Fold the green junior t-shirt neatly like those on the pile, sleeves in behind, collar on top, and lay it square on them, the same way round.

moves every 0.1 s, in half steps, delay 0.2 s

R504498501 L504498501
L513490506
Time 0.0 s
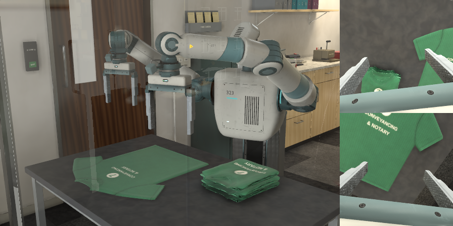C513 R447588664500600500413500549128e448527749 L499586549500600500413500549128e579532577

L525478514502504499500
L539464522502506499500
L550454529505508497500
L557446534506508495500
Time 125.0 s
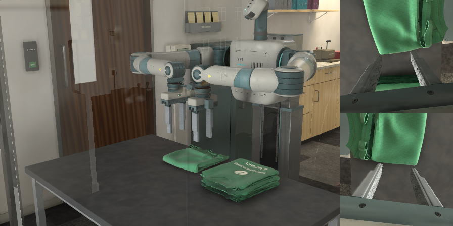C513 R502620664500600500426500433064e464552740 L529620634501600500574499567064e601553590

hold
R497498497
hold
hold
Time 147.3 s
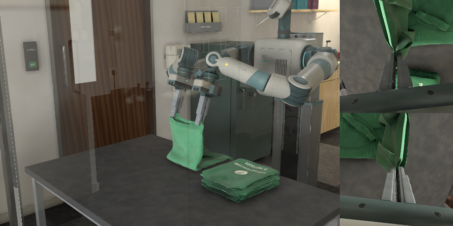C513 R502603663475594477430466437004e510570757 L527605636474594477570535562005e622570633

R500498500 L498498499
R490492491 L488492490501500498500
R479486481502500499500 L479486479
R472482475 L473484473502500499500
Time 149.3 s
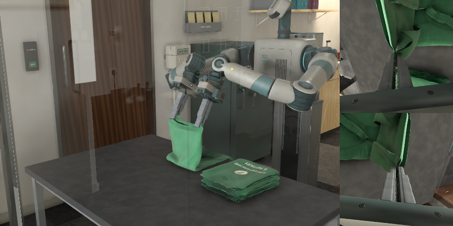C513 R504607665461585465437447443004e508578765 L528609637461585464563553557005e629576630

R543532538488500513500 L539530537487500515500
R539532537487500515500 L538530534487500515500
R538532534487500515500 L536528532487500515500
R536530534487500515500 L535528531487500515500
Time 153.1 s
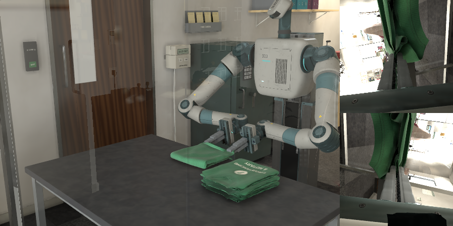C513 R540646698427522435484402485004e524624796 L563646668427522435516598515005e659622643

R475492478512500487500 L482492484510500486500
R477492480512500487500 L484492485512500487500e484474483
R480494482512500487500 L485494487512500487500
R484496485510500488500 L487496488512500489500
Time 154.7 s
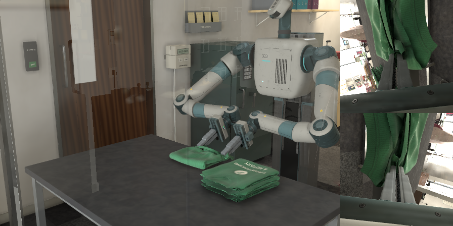C513 R531647690433544440468410471004e518616792 L556647662433543440532590529005e655615638

R493500494 L492500493
R493500494 L492500493
R492500493 L492500493
R490500491 L490500491
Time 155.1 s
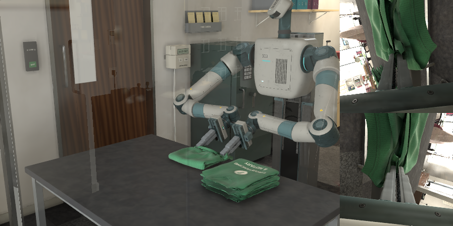C513 R530648689433544440468410471004e518616792 L554648661433543439532590529005e655615638

R488500490 L490500491
R489498488 L489500488
R487498488 L489500488
R487498488 L487500488
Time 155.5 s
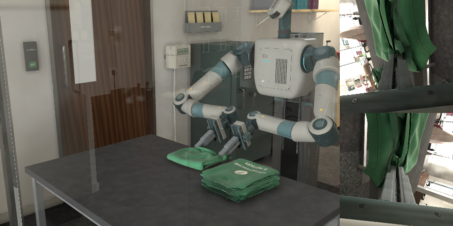C513 R528648687433544440468410471004e518615791 L552648659433543440532590529005e654614637

R485500487 L485500487
R485500487 L485500487
R485500487 L485500487
R490498491 L490500491e493490494
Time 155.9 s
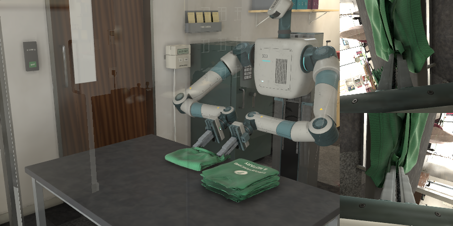C513 R525648685433544440468410471004e517614791 L550648657433543439532590529005e654613637

hold
hold
R500500500 L500500500
hold
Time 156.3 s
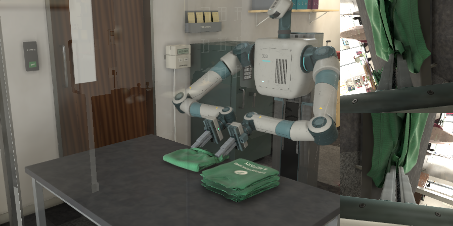C513 R524647683433544440467410471004e517614790 L549647655433543440532590529005e653612636

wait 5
R497490497503500497500e490482493 L499490498503500497500
R493480494507500492500e485474487 L493482494506500493500
R490470491509500490500 L492472493509500490500
R490466491510500488500 L490468493512500489500
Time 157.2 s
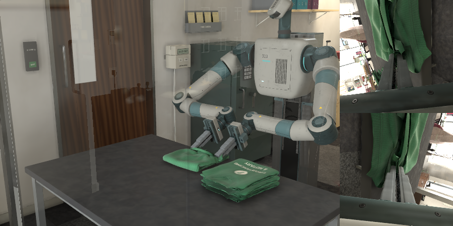C513 R523647683434546440466411470004e516612789 L548646655434545440534589530005e652611636

R492464491510498488500 L490464493512500489500
R490462491510498488500 L490466491510500488500
R490464491512500489500 L488466490510500488500
R489462488512500489500 L488464490510500488500
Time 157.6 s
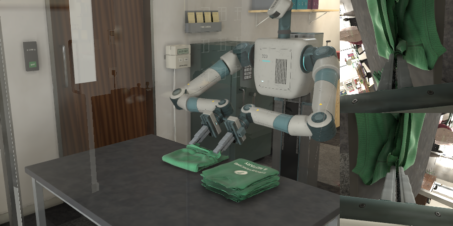C513 R522641681438554443460416464005e513606787 L546641653437553443540585536005e650606633

R489462488512500489500 L487462488512500489500
R485458487512500487500 L487460488512500487500
R485458487513500485500 L485458487513500485500
R484454485513500485500 L485456487515500486500
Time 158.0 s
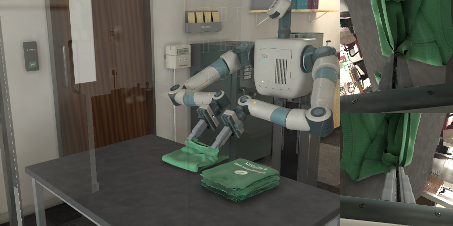C513 R519635679442562447455421458004e510601784 L544635651441561447545579541005e647600631

R484454485513500485500 L484454485515500486500
R482452484513500485500 L484454485515500486500
R482450484515500486500 L482454484513500485500e472448490
R482450484515500486500 L482452484513500483500
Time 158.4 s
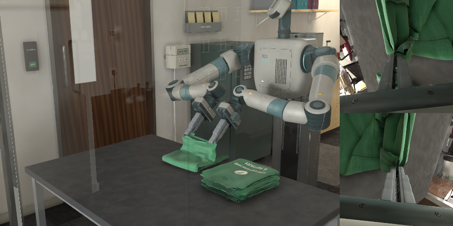C513 R516627676448570452448429453004e508593780 L541628648447570453552571548005e643593629

R482450482515500486500e488444469 L482452482513500483500
R482450482513500485500e492448471 L482450482515500484500
R482448482513500485500 L482450484515500486500
R482450484513500483500 L484450485514500488500
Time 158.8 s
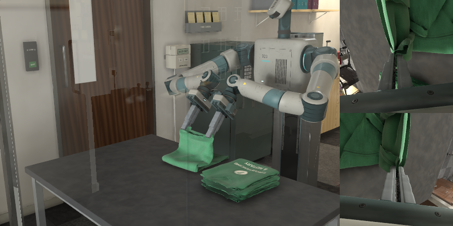C513 R512619673454579459442438447004e506584774 L537620645455579459559561553005e638584628

R484450485513500483500 L483452487513500485500
R484452485513500485500 L484452485513500485500
R484454485513500485500 L485454487513500485500
R486454485512500487500 L485456487513500485500
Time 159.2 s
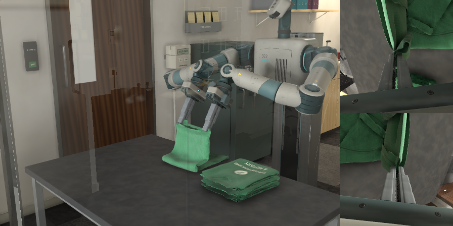C513 R509611670462586465436449442004e506576769 L534612642462586466564551557005e633576628

R485456487512500487500 L487458488512500487500
R487458488512500487500 L487460488512500487500
R487458488512500489500 L489460488510500488500
R489460488512500489500 L488462490510500488500
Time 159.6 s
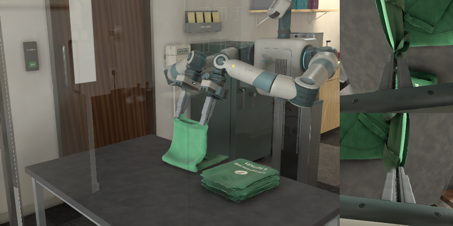C513 R506604667469591472433459439004e506569764 L531605640469591472568541561005e628569629

R488460490510500488500 L490462491510500488500
R488462490510500488500 L490464491510500488500
R488462490510500488500 L490464491510500488500
R490466491509500490500e511452470 L492466493510500488500
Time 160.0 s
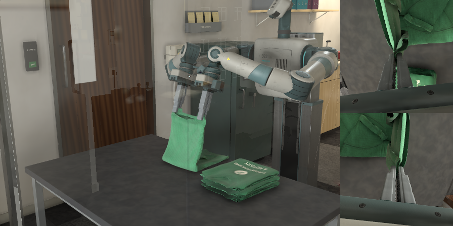C513 R504597665476595478430468436004e508563759 L529599638476595478570533563005e623563631

R495474494506500493500 L495476494
hold
hold
hold
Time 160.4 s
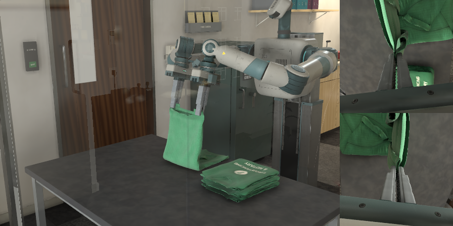C513 R502593664481596482429474435004e509557756 L528595637481597482572526564005e619559633

hold
hold
R506508508497500503500 L508506507497500503500
R512516514494500507500 L513514512493500508500
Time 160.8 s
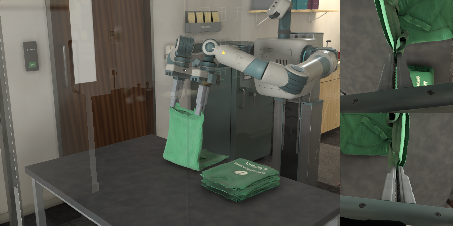C513 R502593664481596482429474435004e509557756 L528595637481596482572526564005e619559633

R520524518491500510500 L518522518490500512500
R521524521490500512500 L519524520490500512500
R521524521490500512500 L519524520490500512500
R519526520490500512500 L520524518490500512500
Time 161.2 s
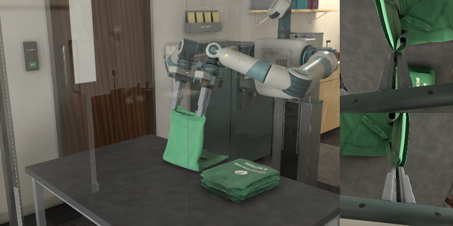C513 R505597666476594478430467436004e507561760 L530598639475594477570534563005e623563631

R520526518488500511500 L520526518490500512500
R521528519488500511500 L521526519490500512500
R521528521488500511500 L521526521490500512500
R521526521490500512500 L520524518490500512500
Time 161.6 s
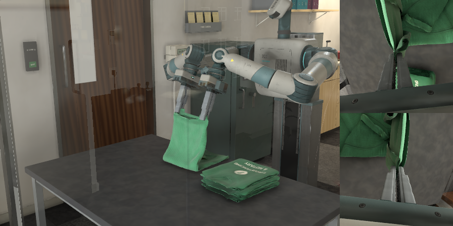C513 R508602670468590471433457439004e505566765 L533604642468590471567543560005e628569629

R519528520490502512500 L520526518490500512500
R520528518490502514500 L520526518488500511500
R520530518490500514500 L520528518488500513500
R520528518488500513500 L520528518488500513500
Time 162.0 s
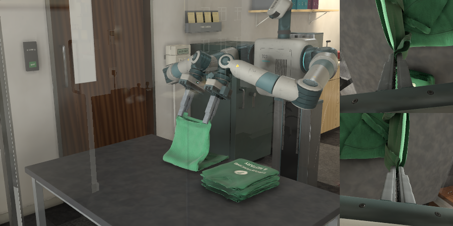C513 R511606672462586466436450442004e504572770 L536608645462586466564551558005e632574628

R521528519488500511500 L519528520490500514500
R521528519488500511500 L519528520490500512500
R521528519488500513500 L521528519488500513500
R519530520487500515500 L521528519488500513500
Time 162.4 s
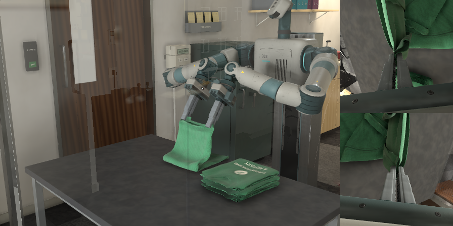C513 R514612675456581461440441446004e504577774 L539613648456581461560559554005e636580627

R521532521487500515500 L521530521487500515500
R521532521487500515500 L521530521487500515500
R521534519487500515500 L521532521487500515500
R521534519487500515500 L521534521488500513500
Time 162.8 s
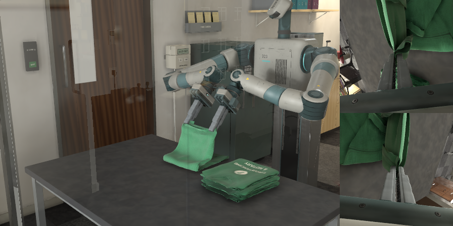C513 R518617679450574455445432451004e505583778 L543618651449574455554568550005e639586627

R521534521487500515500 L521534519488500513500
R521534521488500513500 L521534521487500515500
R521534521488500513500 L521532519485500514500
R521534519487500515500 L521534521485500514500e516534509
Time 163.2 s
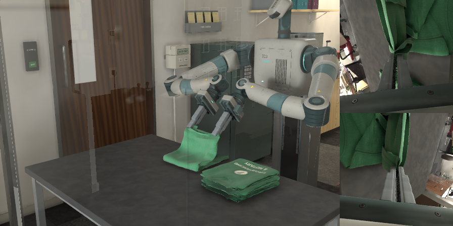C513 R521624682443564449452424457004e506590781 L546625655443565449548576544005e643592629

R521534519487500515500 L521532521485500514500
R521534519487500515500 L521532519487500515500
R520534518487500515500 L520532518487500515500
R520532516487500515500e512534514 L520532518488500513500
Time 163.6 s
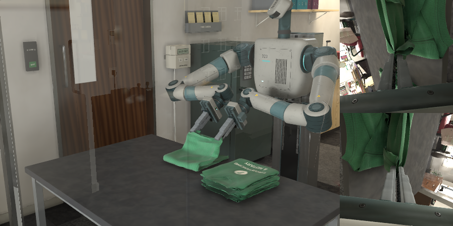C513 R525630686438555445459417463004e509597784 L550631658438555444541583537005e645598631

R518530516487500515500 L518530518487500515500
R518528516488500513500 L516528515487500515500
R516528515488500513500 L514526515488500513500
R514526515490500512500 L513526512491500510500
